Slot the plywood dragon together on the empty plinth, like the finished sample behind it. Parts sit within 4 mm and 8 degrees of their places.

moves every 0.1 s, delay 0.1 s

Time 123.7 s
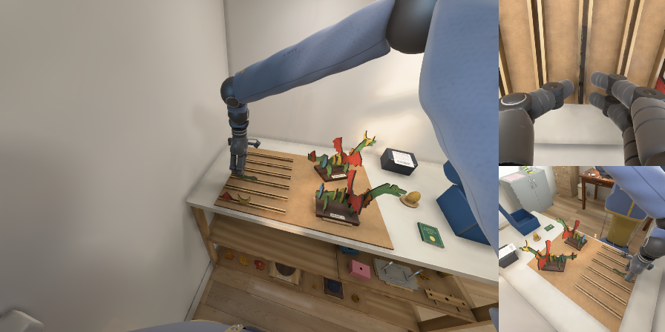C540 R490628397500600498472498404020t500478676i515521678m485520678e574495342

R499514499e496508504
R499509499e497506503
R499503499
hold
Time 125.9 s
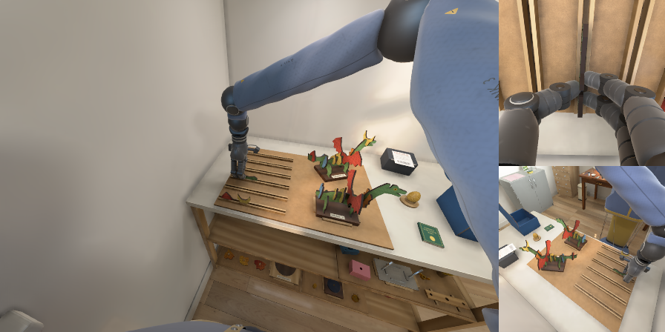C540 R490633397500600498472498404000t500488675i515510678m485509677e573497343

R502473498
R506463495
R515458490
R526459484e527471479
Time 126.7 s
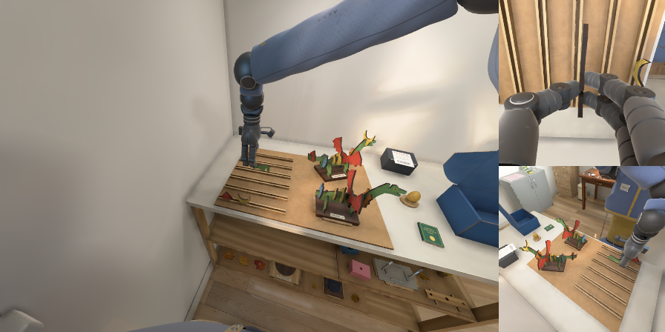C540 R507606388500600499472499404000t500488675i515510678m485509677e594478328

R543477474500500499500e539481472
R544478474e540484471
R545481474e541488470
R545484474e542491468
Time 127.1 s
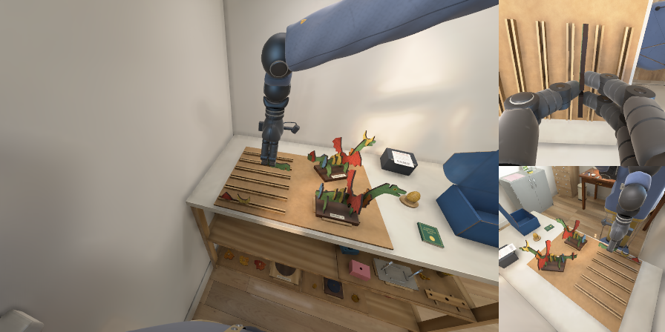C540 R523598379500600500472500404000t500488675i515510678m485509677e607472318

R545488474500500500500e541494468
R546493473e541497468
R541501475500499499500
R532510481
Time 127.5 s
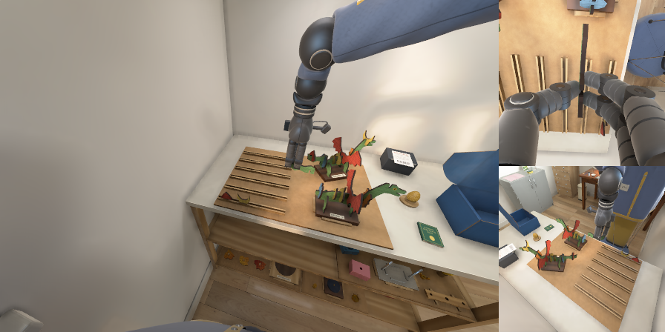C540 R545593367499600501472501404000t500488675i515510678m485509677e629469301

R520516488
R509517494
R501512498
R498505499
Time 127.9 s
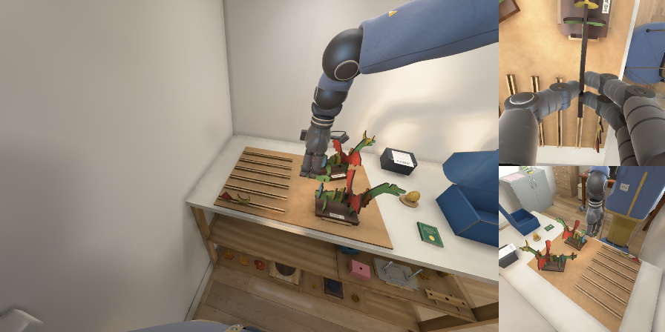C540 R552600363500600501473501404000t500488675i515510678m485509677e634472301

hold
hold
hold
R499500500499500500500
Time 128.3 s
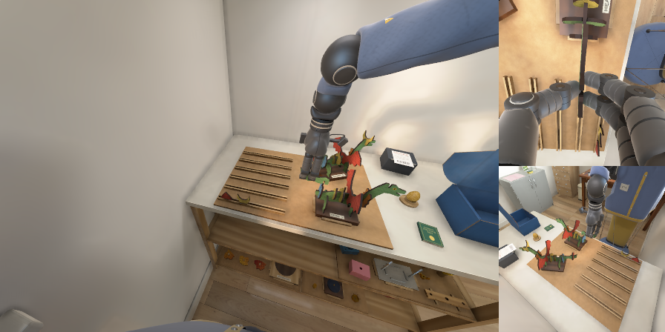C540 R552601363500600501473501404000t500488675i515510678m485509677e634473301

R499502500497500500500
R499504500496500500500
R499505500
R499505500
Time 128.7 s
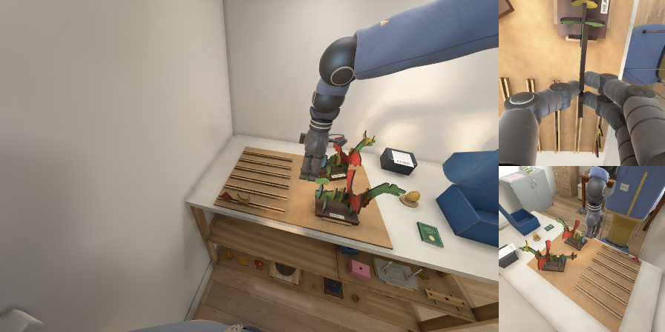C540 R552602363500600497473497404000t500488675i515510678m485509677e633474303

R499505499
R499504499
R499504499e500502502
R499504499
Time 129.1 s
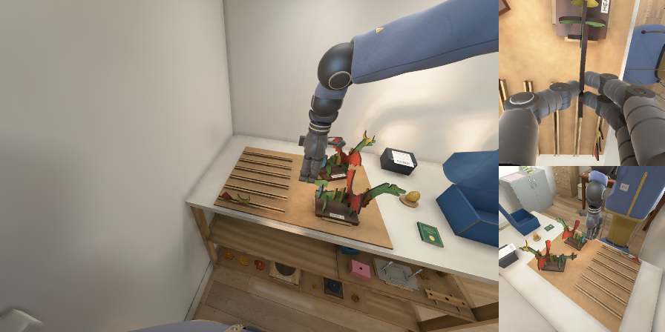C540 R552605363500600497473497404000t500488675i515510678m485509677e633475304

R498504499
R498505500
R499505500
R499504500
